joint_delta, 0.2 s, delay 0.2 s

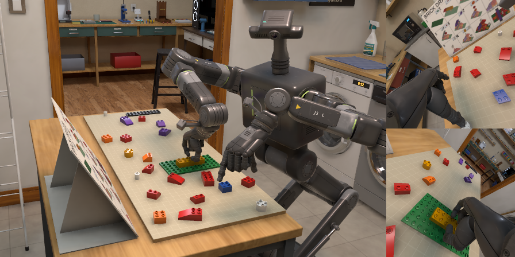R joints 119 -1 -110 90 -69 107 1, 425 -17 35, 1 0 -100, -13 -99 0, 9, tips 18 30 105, 18 64 106, 6 45 63, -10 43 56, -22 42 51. L joints 115 71 -87 124 75 -78 52, 476 277 125, 0 0 -100, -100 5 0, 72, tips 15 12 123, 15 -106 124, 6 -44 74, -10 -40 66, -21 -39 60. Torso joints 177. Base. Camera 1183 1043 642, -55 -76 -35, -82 57 4

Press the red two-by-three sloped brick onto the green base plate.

R569526480562473467374506t499496500i499503501m500498507r500497504l500498504 L498501498501498502501499t500500500i500500500m500500500r500500500l500500501 T502 B500500500
